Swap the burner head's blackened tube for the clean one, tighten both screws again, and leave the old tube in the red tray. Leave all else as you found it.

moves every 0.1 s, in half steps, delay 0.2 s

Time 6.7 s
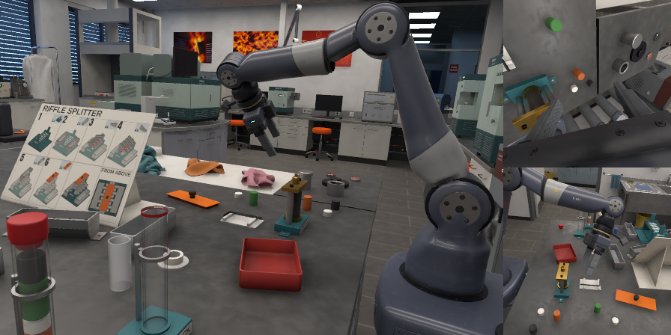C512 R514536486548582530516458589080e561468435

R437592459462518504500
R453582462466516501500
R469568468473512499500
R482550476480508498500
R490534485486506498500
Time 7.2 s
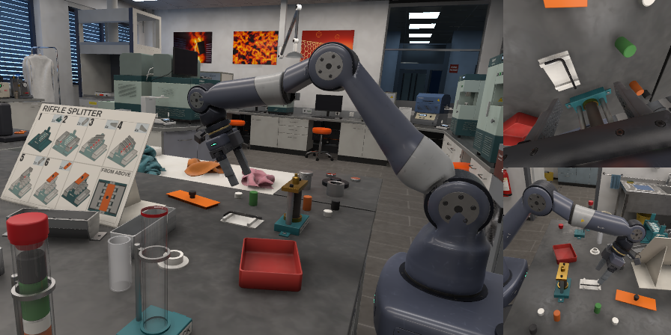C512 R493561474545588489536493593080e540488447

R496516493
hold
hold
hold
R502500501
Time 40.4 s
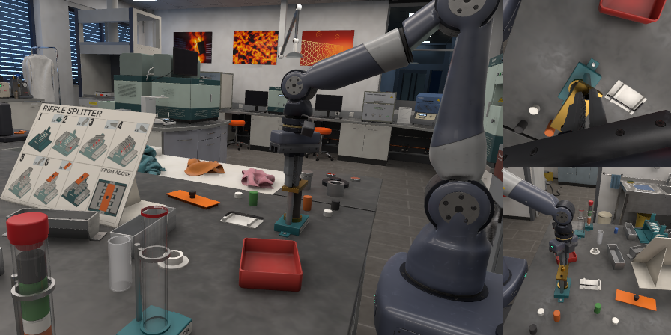C512 R526553453500600500417500445009e594455421

hold
hold
R502500501500550500510
R502500501500600500507
R502500501500620500500
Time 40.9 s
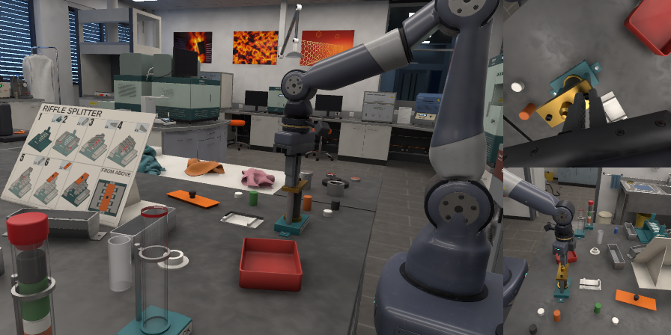C512 R526553453500600500439499421009e594455421

R500498500500622500500
R500498500500622500500
R500500500500620500500
R502500501500620500500
R502500501500620500500
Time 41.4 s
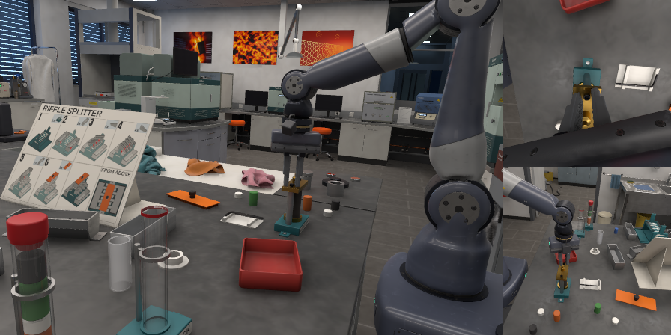C512 R526553453500600500401500512016e594455421

R502500501500620500500
R500500500500622500500
R500498500500620500500
R500498500499620502500
R502500501499620502500
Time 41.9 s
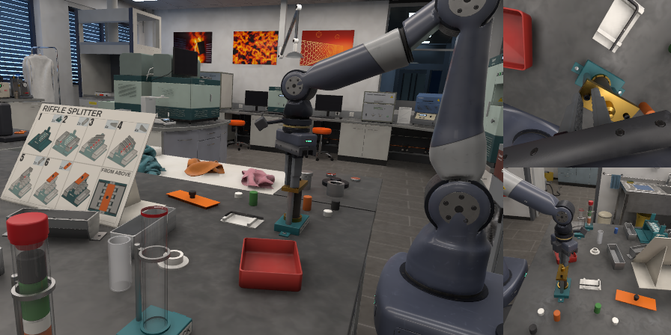C512 R526553453500600500468500595016e594455421

R502500501500622500500
R500500500500620500500
R500500500500620500500
R502500501499620502500
R502498501499622502500
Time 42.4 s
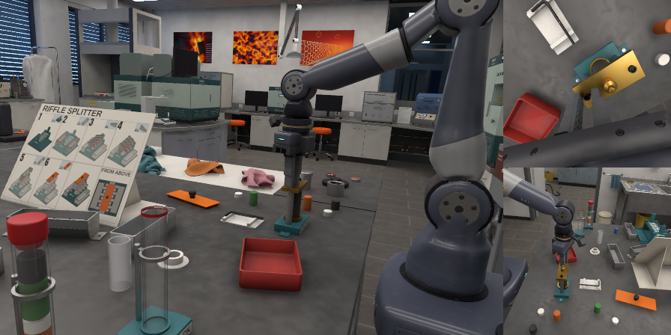C512 R526553453500600500579500562016e594455421

R502498501500622500500
R500500500500620500500
R500500500500620500500
R502500501499620502500
R501500502499622502500
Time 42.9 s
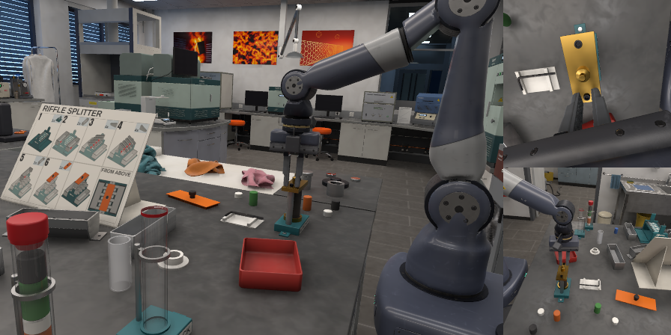C512 R526553453500600500590500456016e594455421

R502498501500604500484
R500498500500520500500
R500500500500432500500
R500500500500388500500
R500500500500378500500
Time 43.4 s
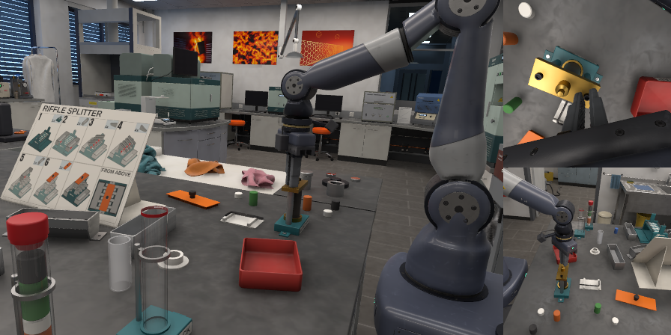C512 R526553453500600500540500408010e594455421

R500500500500380500500
R500500500500380500500
R500500500500380500500
R500500500500378500500
R502500501500380500500
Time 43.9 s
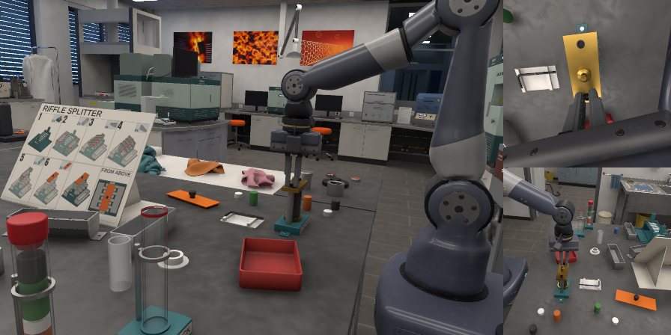C512 R526553453500600500600500491009e594455421

R502500501500380500500
R502500501501380498500
R502500501501378498500
R502500501500378500500
R502500501500380500500
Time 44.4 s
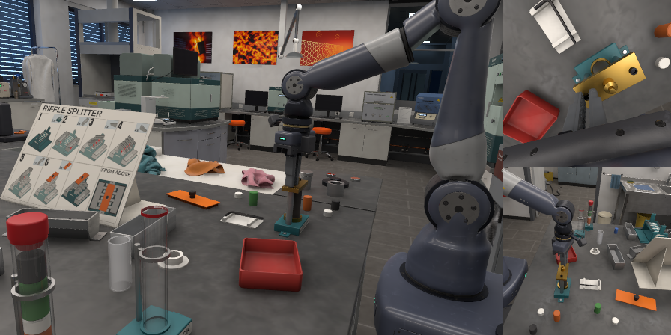C512 R526553453500600500551500586009e594455421

R502500501500380500500
R502500501501380498500
R502500501500382500500
R502500501500380500500
R502500501500380500500
